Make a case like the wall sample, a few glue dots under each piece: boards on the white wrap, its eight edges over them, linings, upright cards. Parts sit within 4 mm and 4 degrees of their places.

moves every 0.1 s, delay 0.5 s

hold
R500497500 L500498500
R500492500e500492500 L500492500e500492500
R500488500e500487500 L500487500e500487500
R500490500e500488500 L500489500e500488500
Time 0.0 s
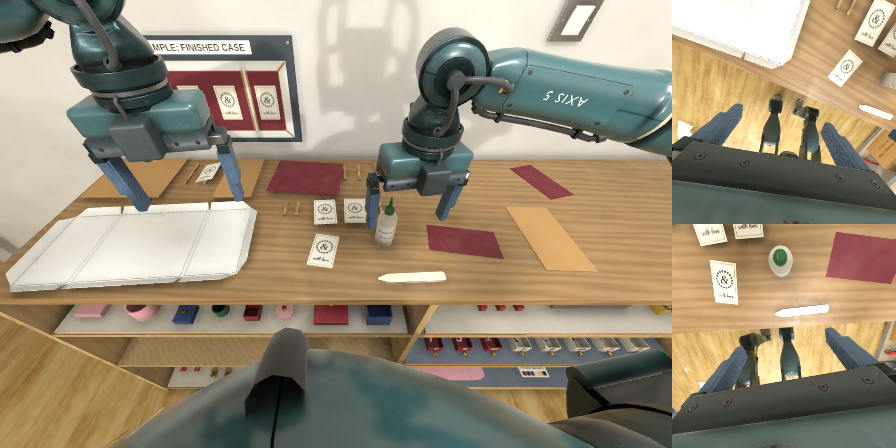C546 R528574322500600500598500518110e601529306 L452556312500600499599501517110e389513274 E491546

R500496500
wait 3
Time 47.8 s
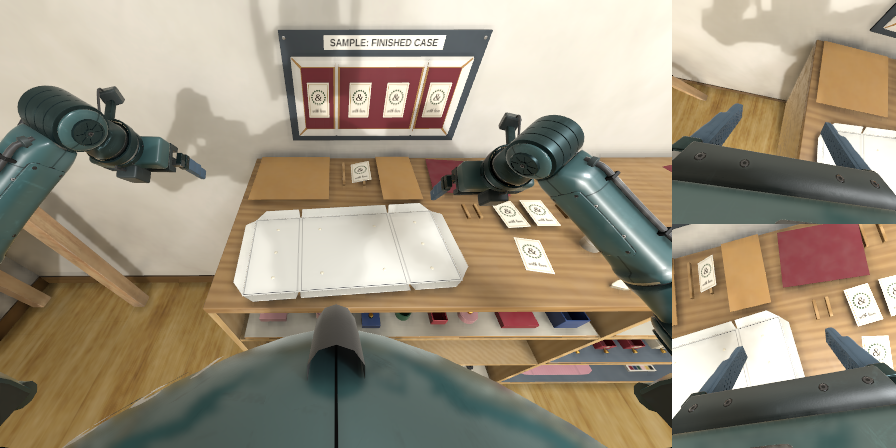C548 R562592353504584554600495500110e609578277 L415584360497581558600504500110e382572270 E500548

R462513531503500499500 L504521527501500502500
R462514531502500499500 L505520527502500502500
R463514532502500499500 L505520526
R462514532502500499500 L504520525501500501500
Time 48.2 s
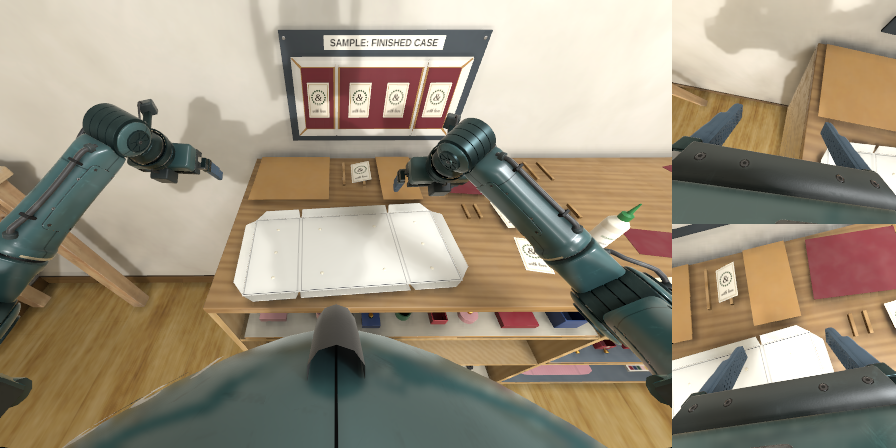C548 R548597365505583556600493501110e597581286 L417592370495580559600506500110e388574275 E500548

R464514530502500499500 L504517522501500502500
R468512527502500500500 L503514518
R476509520502500500500 L502509512
R485506513 L501505507
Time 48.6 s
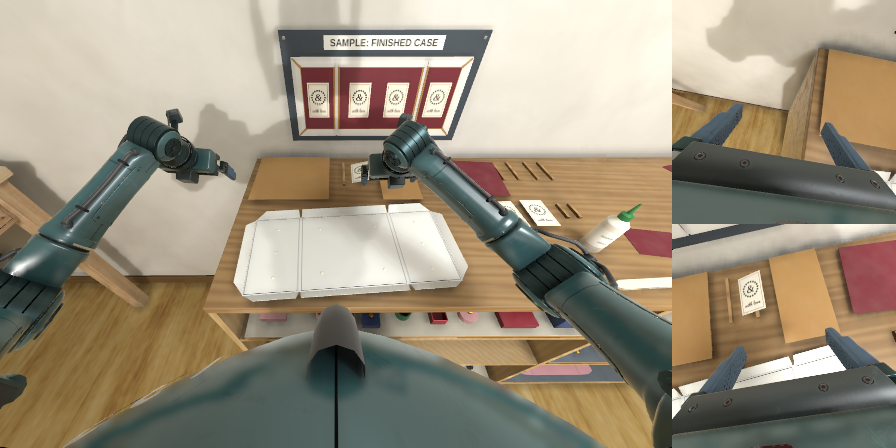C548 R531603379507581559600491500110e580581295 L419601382493579560600508500110e395577281 E500548

R494504506 L501502503
hold
R501501500 L500500500500500501500
hold
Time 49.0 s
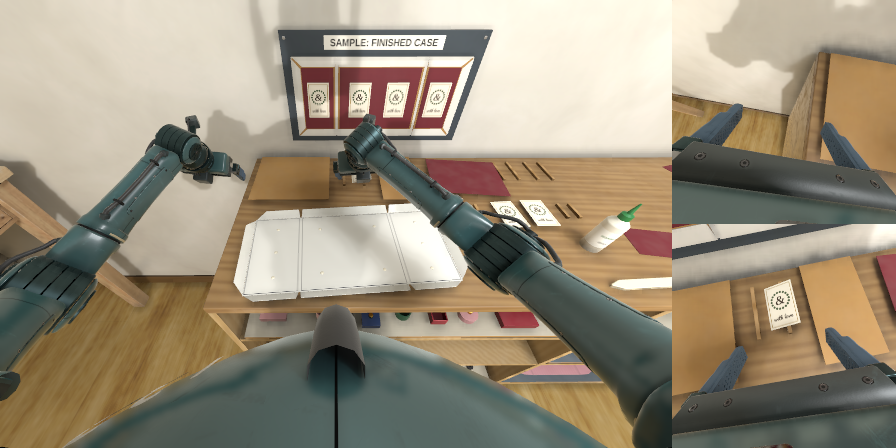C548 R514608392509579561599489500110e559576302 L421608392492579561600510500110e403578288 E500548

hold
hold
R499503505 L500502505
R499507511 L500504510
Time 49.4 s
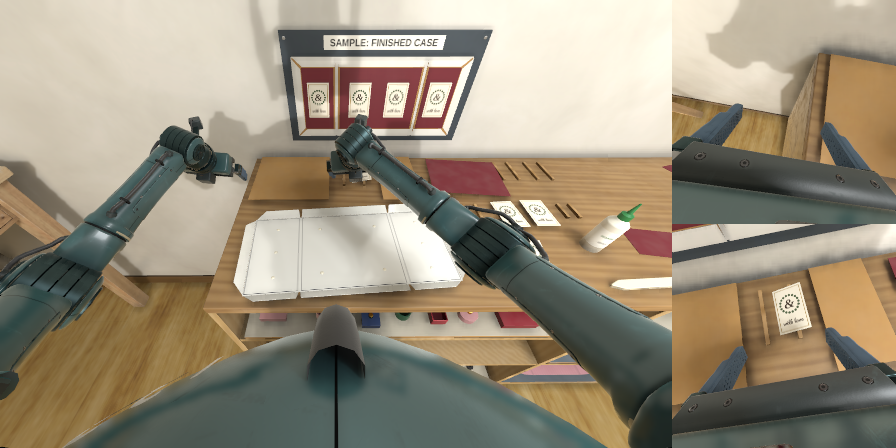C548 R513609393509578562599489500110e556575303 L421609393492579561600510500110e404578288 E500548

R497511517 L500508517
R497515520 L499511521
R498515516 L499512516
R499515508 L500513507
R499512503 L501512502
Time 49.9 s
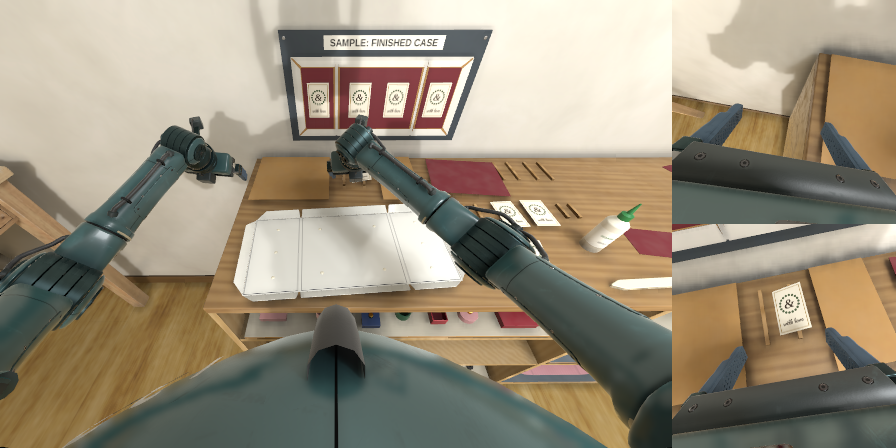C548 R513610394509578562599489500110e556575303 L421609394491579561599511501110e405578289 E500548

R500511501 L500510500
R500507500 L500506500
hold
R496499500 L503500500
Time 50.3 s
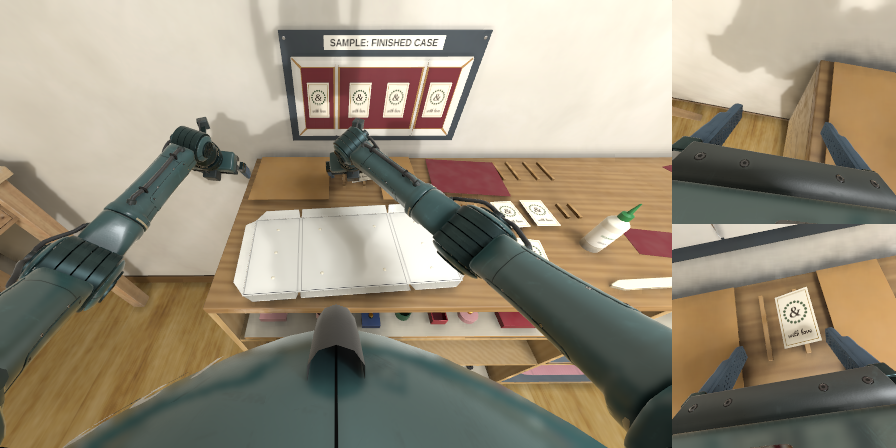C548 R512616401509579561599489500110e548570304 L420613401491579561599510500110e411576294 E500548

R494500500 L506500500
R493500500 L507500500
R494500500 L506500500
hold
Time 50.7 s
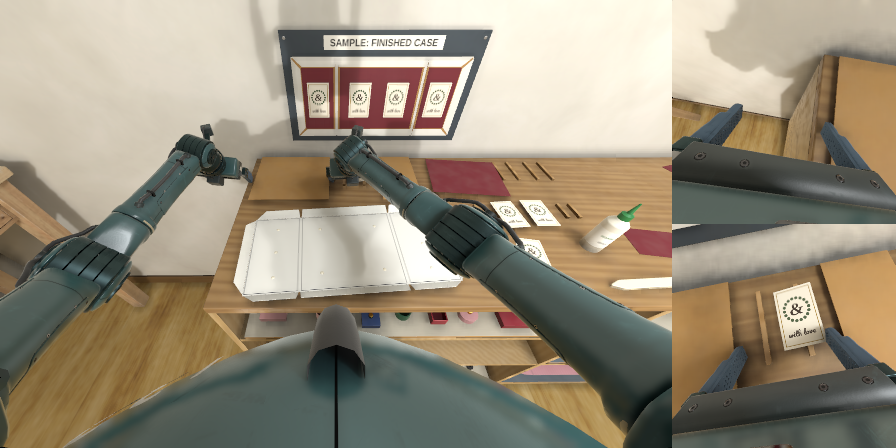C548 R512621402509578561599489500110e545570304 L420618402491579561599511501110e412577294 E500548

hold
hold
R496495500 L504495500
R497488499 L505488499
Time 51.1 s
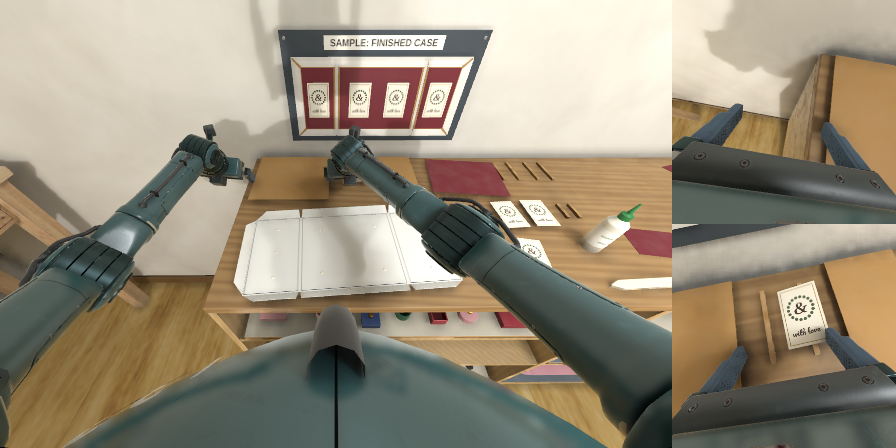C548 R510620402509578561599489500109e544569304 L422618402491579561599511501109e413577294 E500548

R499479494 L508479494
R504475486 L513474487
R512483474500498501500e542520493 L520483474
R519494464 L527494463501499498500
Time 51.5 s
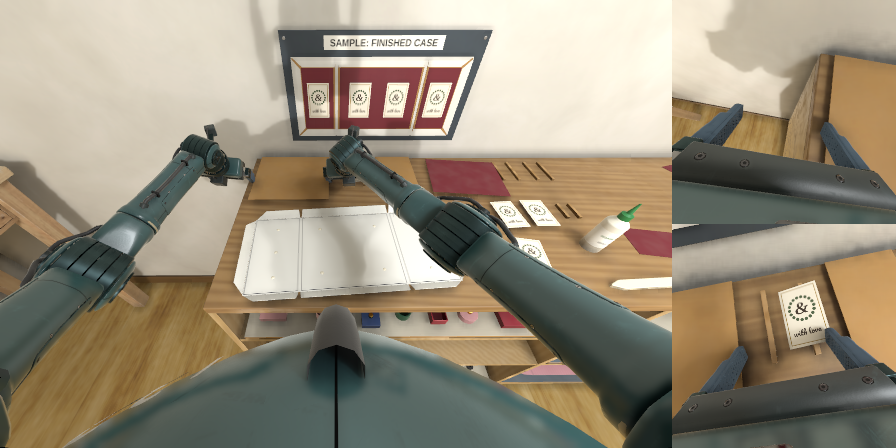C548 R510620402509578561599489500109e543569304 L422618402490578561599511501109e413577294 E500548

R522502460500498501500 L530501457e485516478
R522502459500498501500 L530502457500499499500
R522502458500498501500 L530503456
R522502459500498501500 L531503456
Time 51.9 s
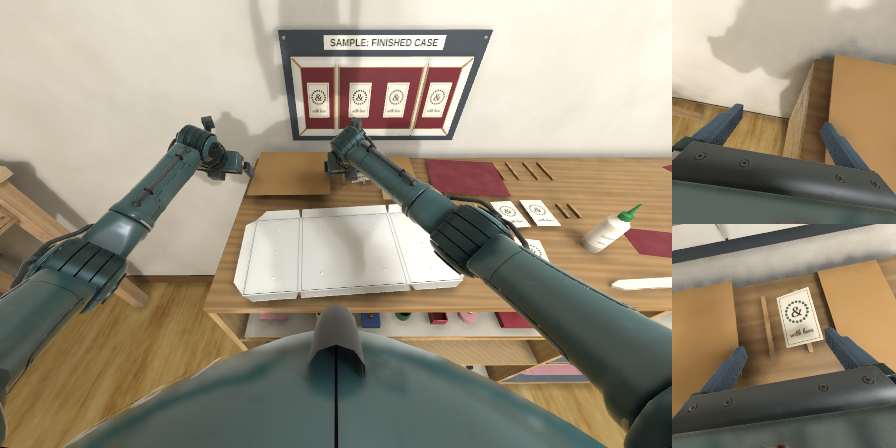C548 R512612398509578562599488500109e554574304 L425609397490578561599512501109e409578291 E500548

R522503460500498501500 L531502456500499499500
R522503459500498501500 L530502456
R522503459499498501500e537506473 L531503456
R522502459499498501500 L531503456499500498500
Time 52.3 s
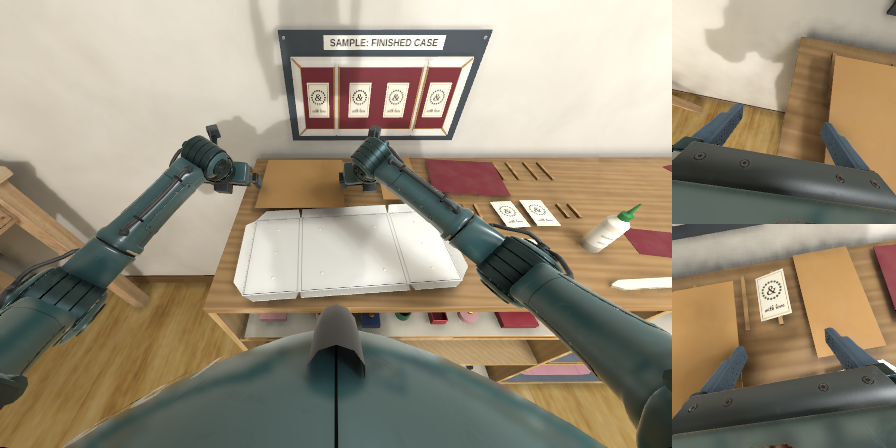C548 R522612384508578562599488502109e569582297 L434609381489578562599511503109e404583284 E500548

R522503458499498501500 L531503456499499498500
R521503459500498501500 L530503456500499499500
R519502463500498501500 L528502460
R516502467 L525502465500500498500e510510495
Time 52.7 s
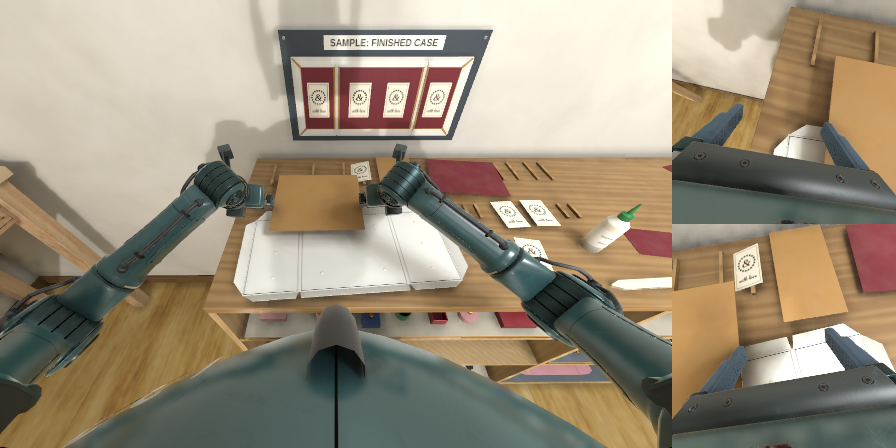C548 R534613364507578562599488504109e589589284 L447610360488578562599512505108e403590275 E500548

R511501475500498502500 L520501474e508507497
R505501484 L514501483e506505498
R499500492 L509501492e504502499
hold
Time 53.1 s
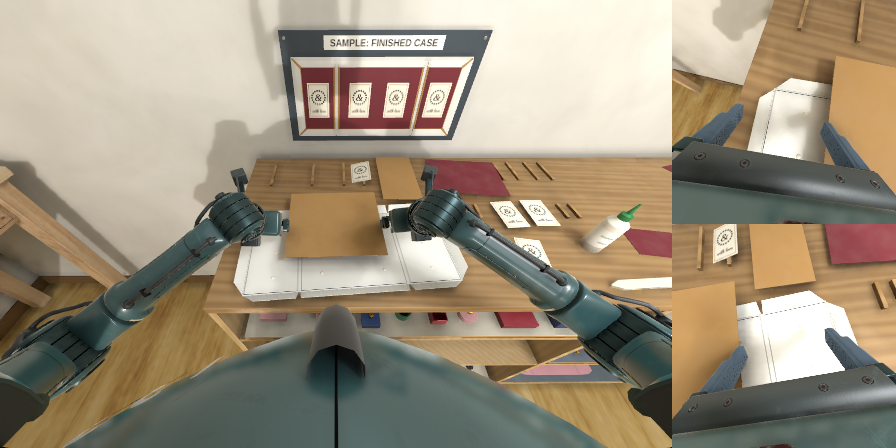C548 R544614350506578562599488505108e601589274 L457611344486578561599512507108e406595272 E500548

R496500498
hold
L504499499
hold
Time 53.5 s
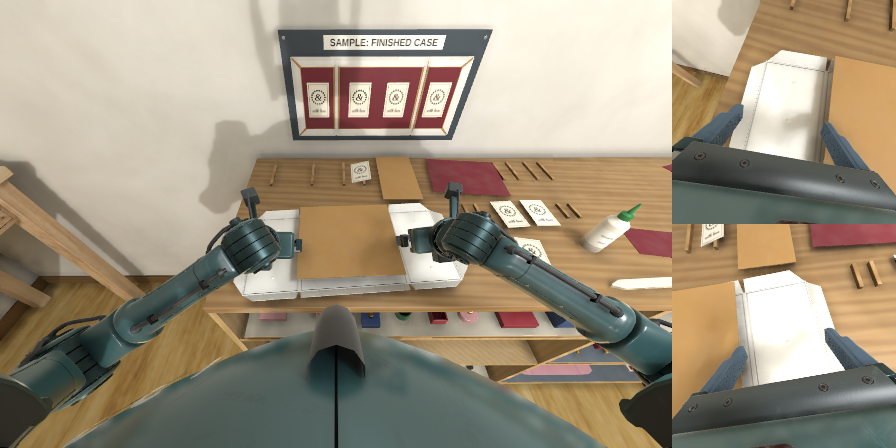C548 R551615339505578563599488506108e610587264 L464612332486578561599511508108e409598270 E500548

hold
hold
R496503500499498501500 L505504499500500499500
R497506501500497501500 L506508497500499499500
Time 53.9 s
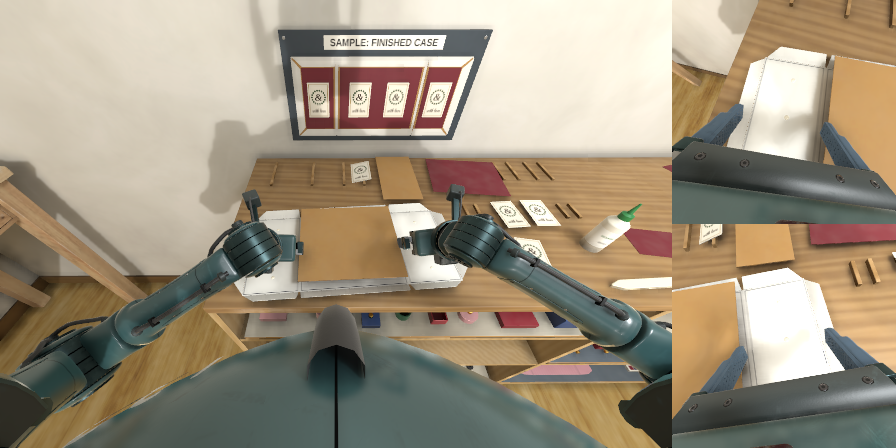C548 R551615339505578562599488506108e610587264 L464612332486578561599511508108e409598270 E500548

R497508500 L506510497
R496510499 L505511498
R495509499 L504511500
R495507499 L504509500
R495504498
hold
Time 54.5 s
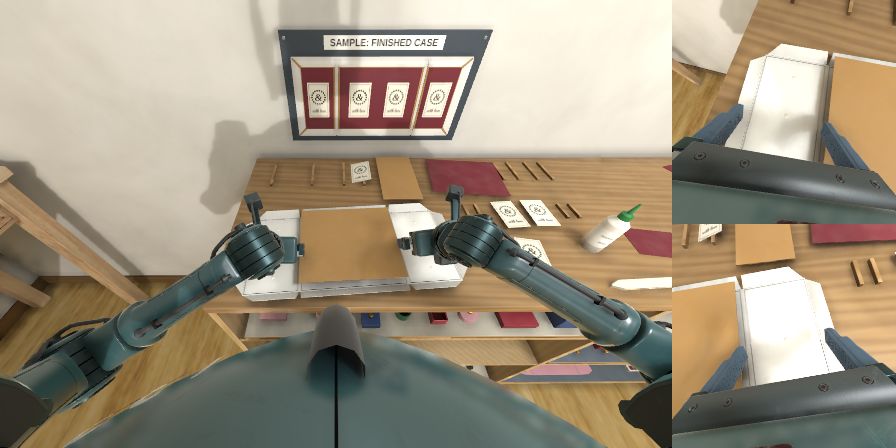C548 R552616339505578562599488508108e610587264 L464614331485578560599512509108e409598269 E500548

hold
hold
R496500499 L504500500
R498500499 L502499499
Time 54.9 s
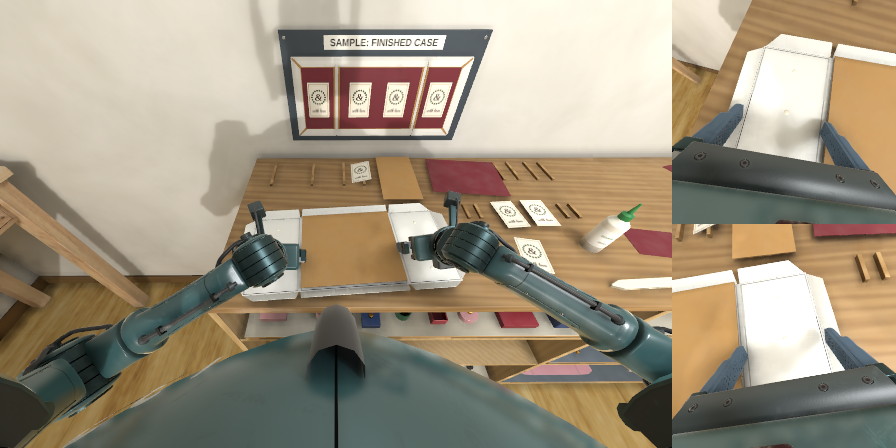C548 R552620339504578563599488508108e610587262 L465618331485578560599512510108e409599267 E500548

R501500499 L499499499
R503500499 L497499499
R504498499 L496498500
R504491500 L496492500
R502484500 L497484500
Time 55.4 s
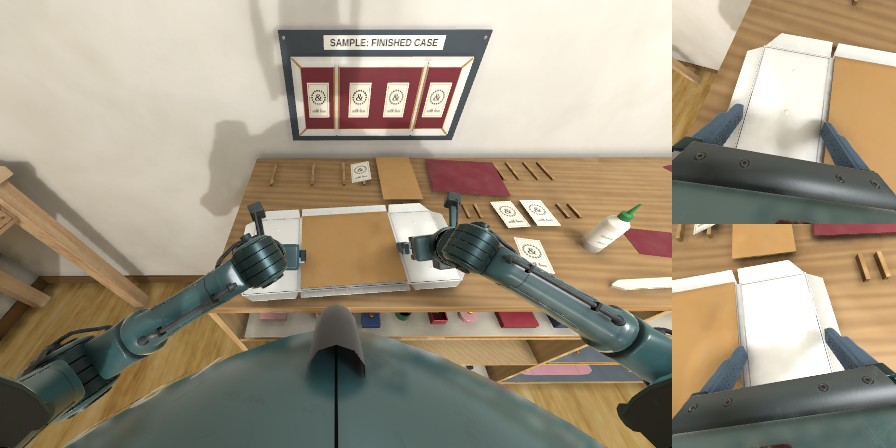C548 R552620339504578563599488508109e611587262 L465618331485578560599511509109e409599267 E500548

R502473500e504489509 L498473500
R502466499 L498466500
R502470500 L498470500
R501480500 L499479500
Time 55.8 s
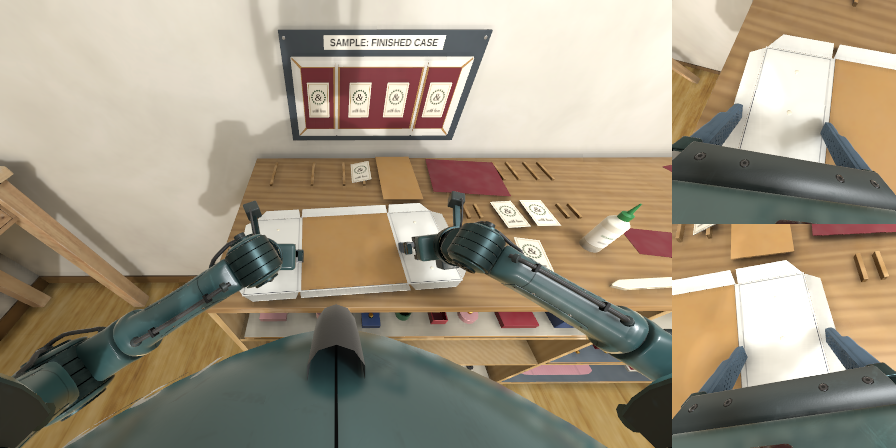C548 R553619339503578562599489509110e612586261 L463617331486578560599510509110e407599267 E500548

R501490500 L500490500
hold
hold
hold
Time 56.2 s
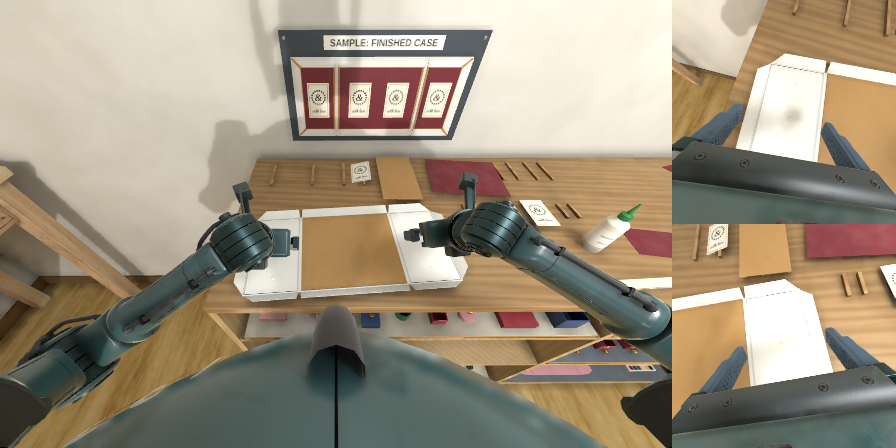C548 R554606339503578563599489509110e614582265 L462604331487578561599510509110e409596272 E500548

R500494500 L500494500
R500486500 L500486500e499491512
R500475500 L501474501500500499500e486467530
R500468500 L501466501e475441542
R499462500 L499461500e476431540
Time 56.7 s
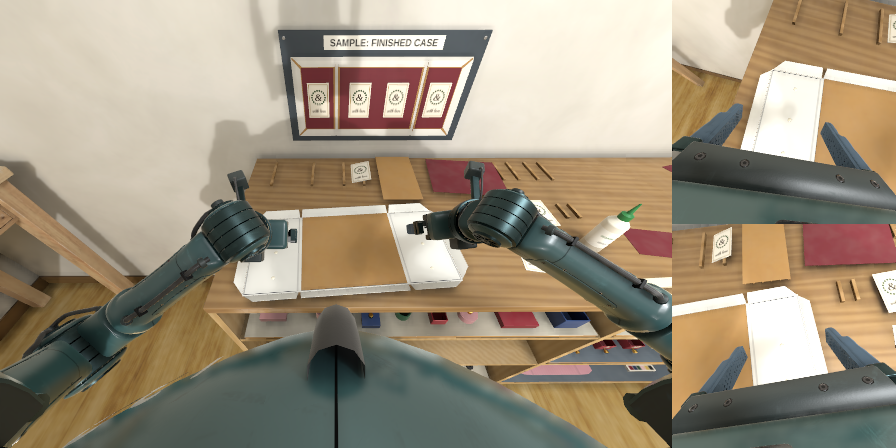C548 R555603339503578562599489509110e614581266 L462601331486578561599510509110e409596273 E500548

R499460499 L499459500500499500500e483434532
R500466499 L500466500e491450521
R501477500 L500477500e496469511
R500489500 L500489500e497487504
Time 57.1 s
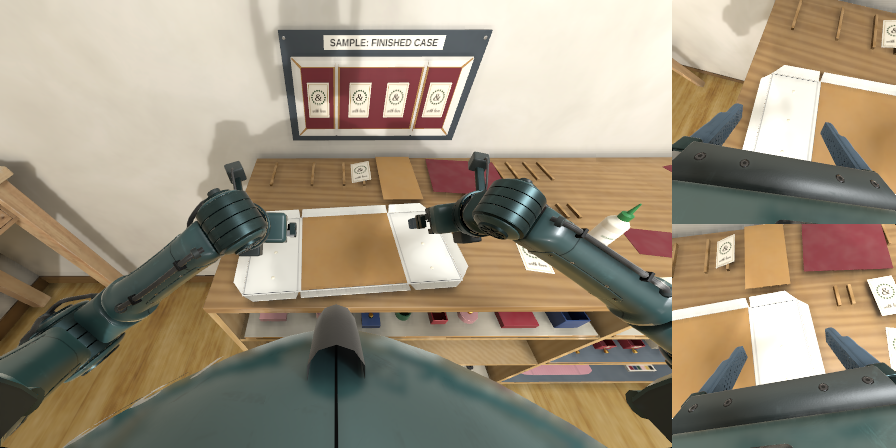C548 R555597339503578563599489509110e614579268 L462595331487578561599510508110e407590280 E500548

L500496500
L500499500
hold
hold
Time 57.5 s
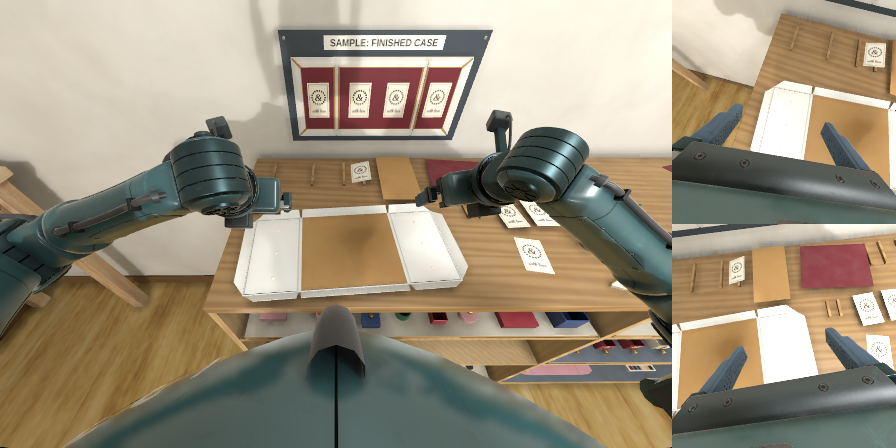C548 R554581339503578563599489509110e612575276 L462579331486578561599510509110e400563294 E500548

hold
B500498500
B500496500
B500494500
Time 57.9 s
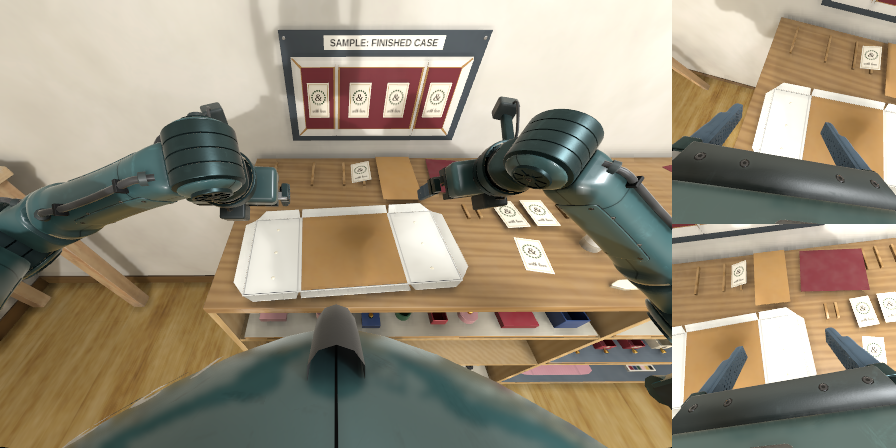C548 R554578339503578562599489509110e611574278 L462576331486578561599510509110e399560295 E500548

B500493500
B500491500
B500489500
B500487500
B500486500
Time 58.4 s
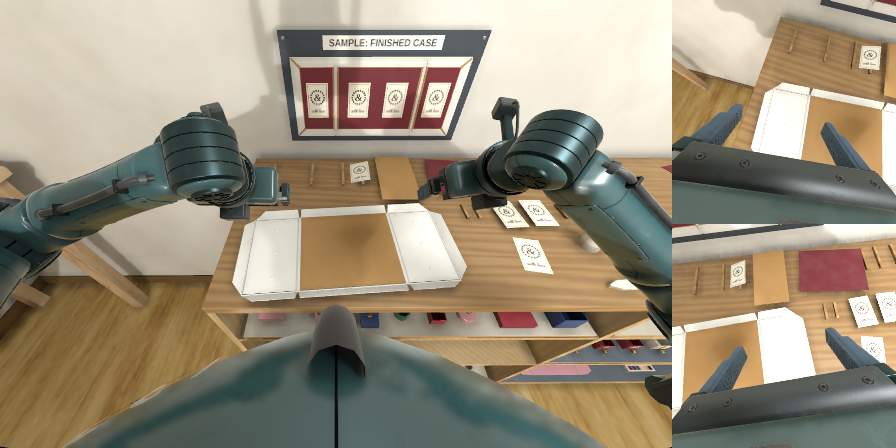C548 R554578339503578562599489509110e611574278 L462576331486578561599510509110e399560295 E500548

B500485500
B500483500
B500481500
B500480500
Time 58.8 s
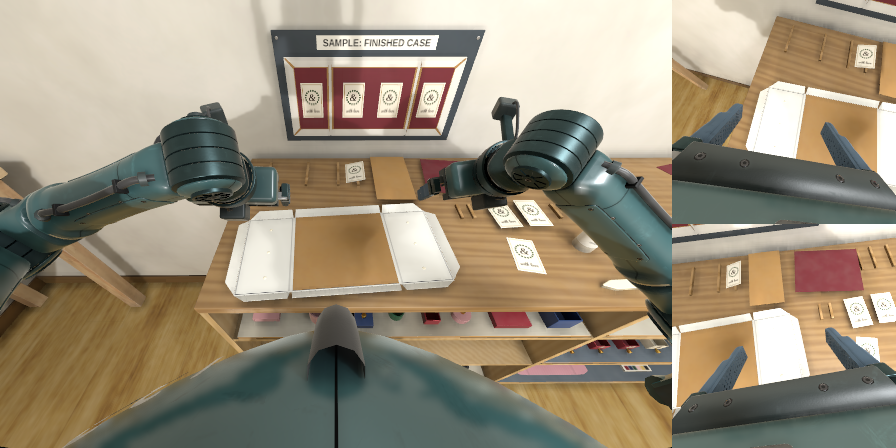C548 R554578339503578562599489509110e611574278 L462577331486578561599510509110e399560295 E500548

B500478500
B500477500
B500475500
B500474500
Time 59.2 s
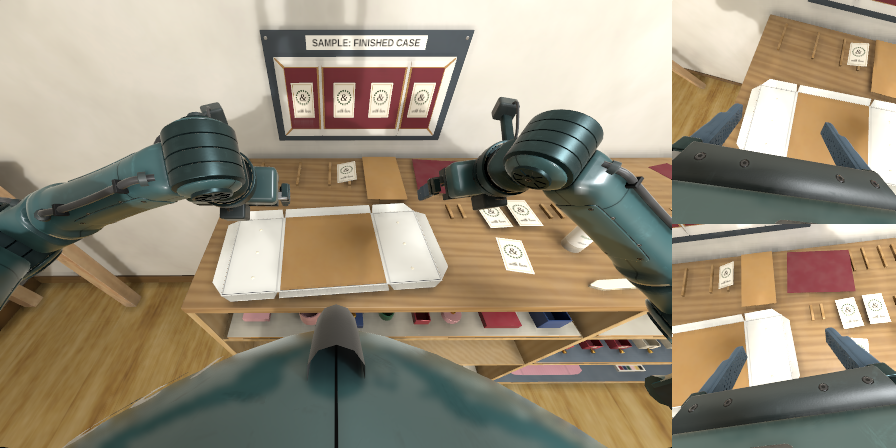C548 R555578339503578562599489509110e610574278 L462577331486578561599510509110e399560295 E500548

B500473500
B500471500
B500470500
B500469500
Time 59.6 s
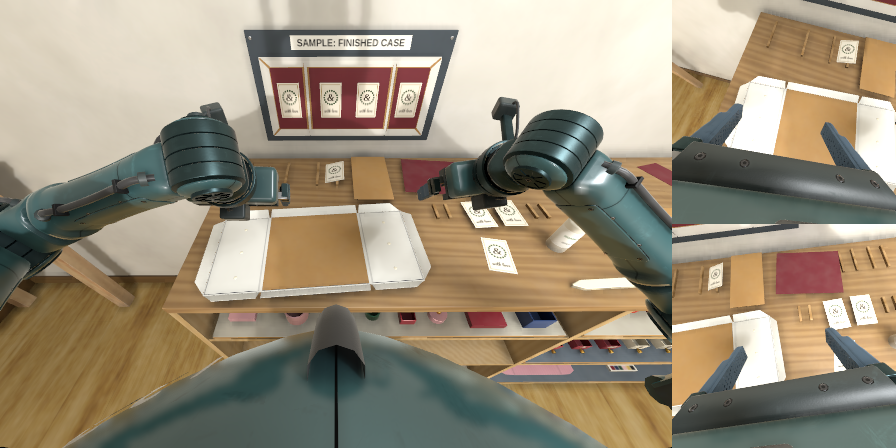C548 R554578339503578562599489509110e610574278 L462576331486578561599510509110e398560295 E500548

B500468500
B500467500
B500466500
B500465500
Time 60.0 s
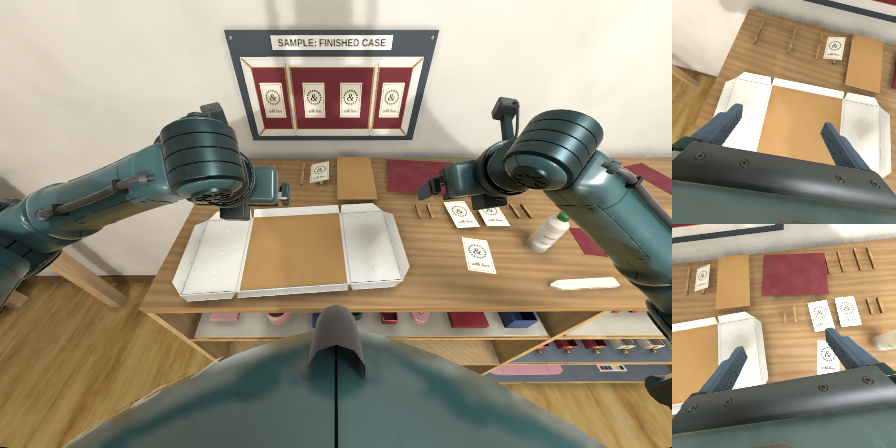C548 R555578339503578562599489509110e610574278 L462577331486578561599510509110e398560295 E500548

B500464500
B500463500
B500462500
B500462500
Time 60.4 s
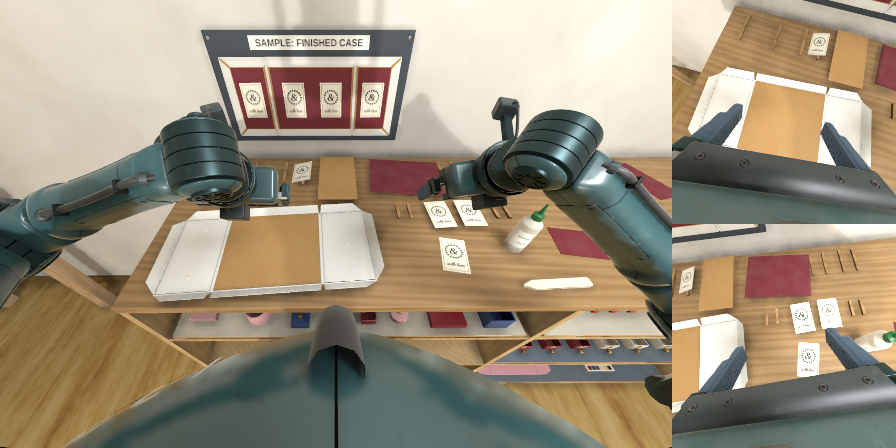C548 R554578339503578562599489509110e611574278 L462576331486578561599510509110e399560295 E500548

B500461500
B500461500
B500461500
B500460500
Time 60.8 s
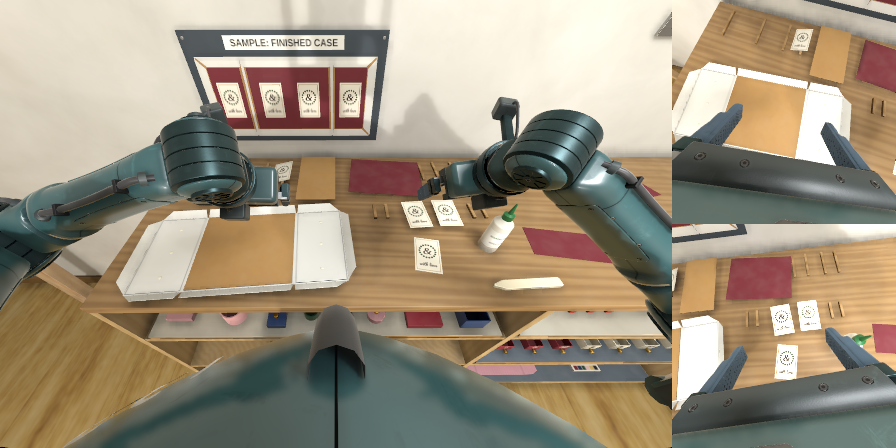C548 R554578339503578562599489509110e609574278 L462577331486578561599510509110e397560295 E500548

B500459500
B500459500
B500459500
B500460500
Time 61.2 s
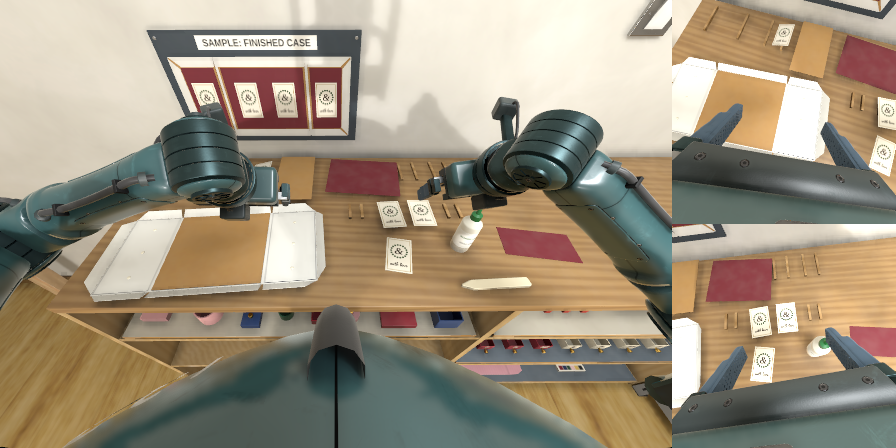C548 R554578339503578562599489509110e609574278 L462576331486578561599510509110e397560295 E500548

B500459500
B500459500
B500459500
B500459500
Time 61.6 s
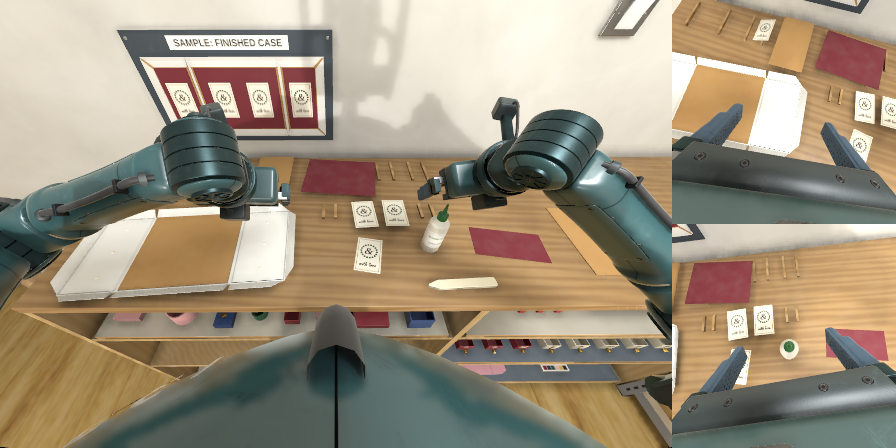C548 R554578339503578562599489509110e609574278 L462576331486578561599510509110e397560295 E500548

B500460500
B500461500
B500461500
B500461500
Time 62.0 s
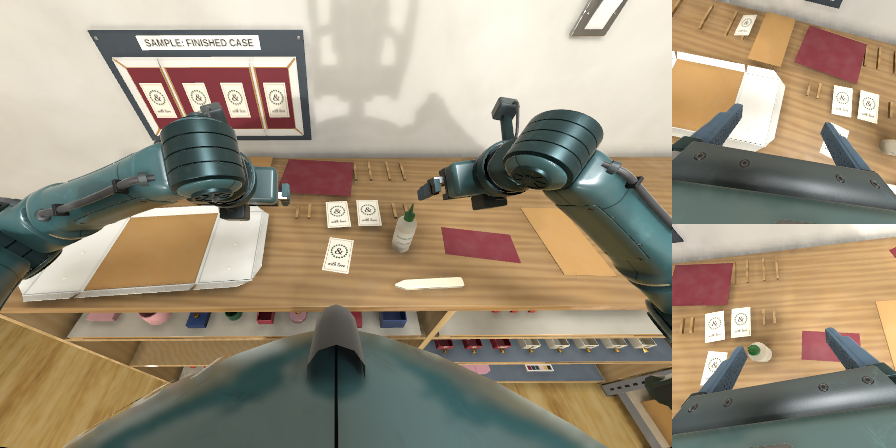C548 R554578339503578562599489509110e609574278 L462576331486578561599510509110e397560295 E500548

B500462500
B500462500
B500463500
B500464500
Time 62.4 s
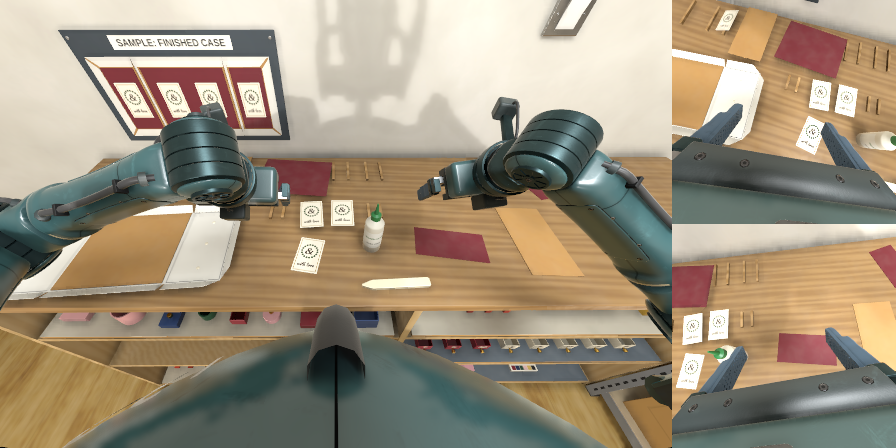C548 R554578339503578562599489509110e609574278 L462576331486578561599510509110e397560295 E500548

B500465500
B500466500
B500467500
B500468500
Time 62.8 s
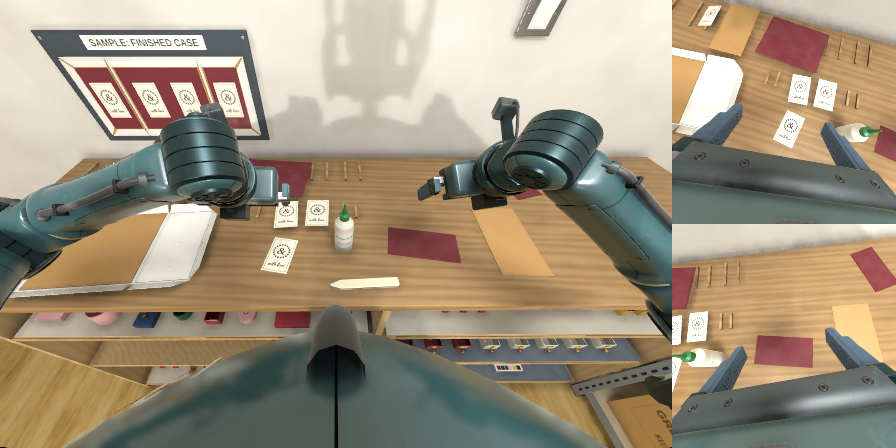C548 R555578339503578562599489509110e609574278 L462577331486578561599510509110e397560295 E500548

B500468500
B500470500
B500471500
B500472500
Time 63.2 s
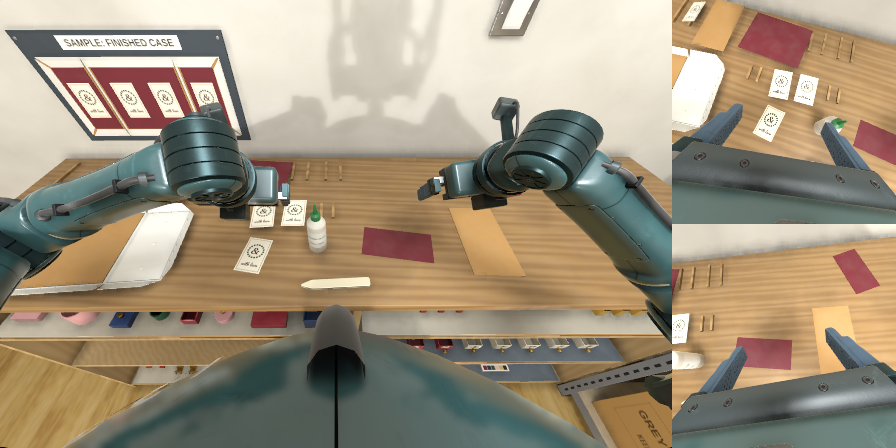C548 R554578339503578562599489509110e609574278 L462576331486578561599510509110e398560295 E500548

B500474500
B500476500
B500477500
B500478500
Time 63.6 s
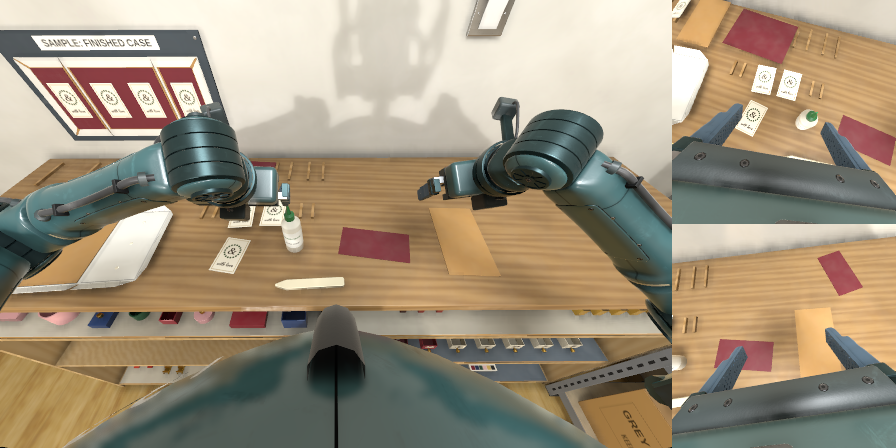C548 R554578339503578562599489509110e611574278 L462576331486578561599510509110e399560295 E500548

B500479500
B500481500
B500483500
B500484500
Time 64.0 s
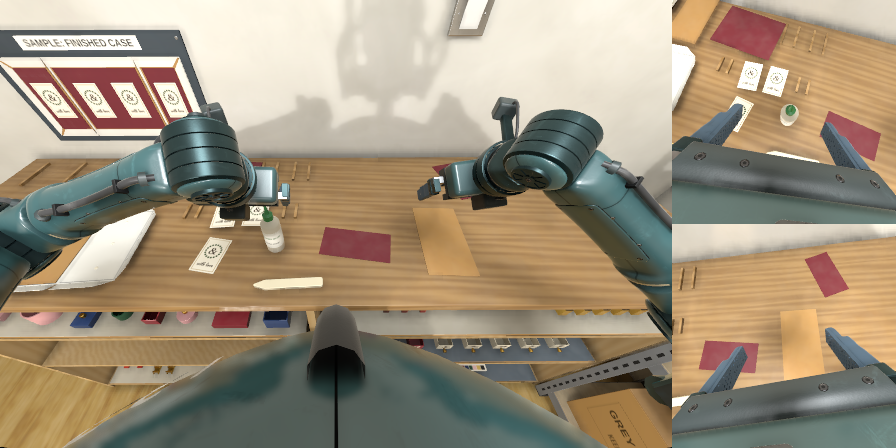C548 R555578339503578562599489509110e611574278 L462577331486578561599510509110e400560295 E500548

B500486500
B500487500
B500489500
B500491500
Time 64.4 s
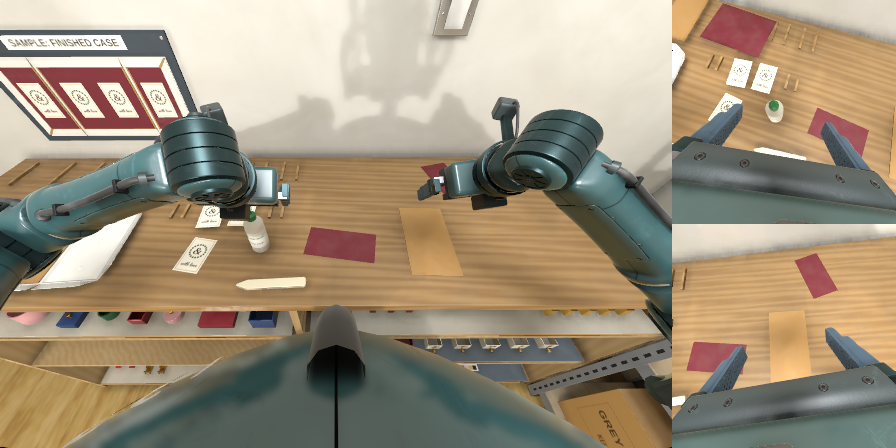C548 R554578339503578562599489509110e610574278 L462576331486578561599510509110e398560295 E500548

B500493500
B500494500
hold
B500498500
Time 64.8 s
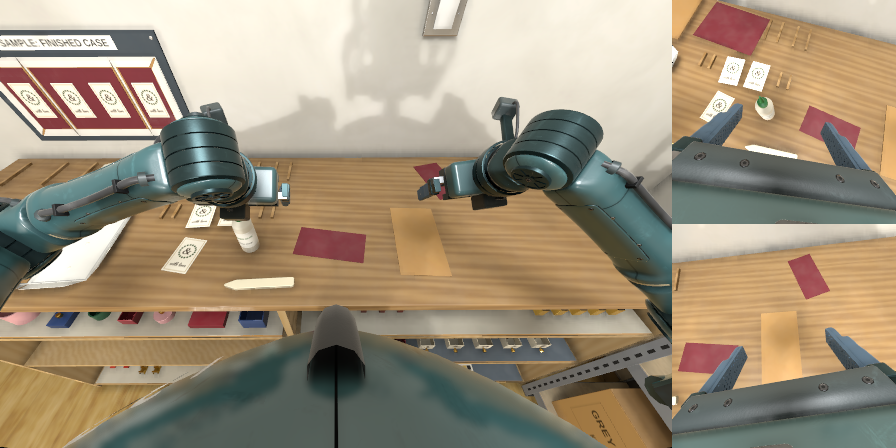C548 R554578339503578562599489509110e611574278 L462576331486578561599510509110e399560295 E500548

hold
hold
hold
hold
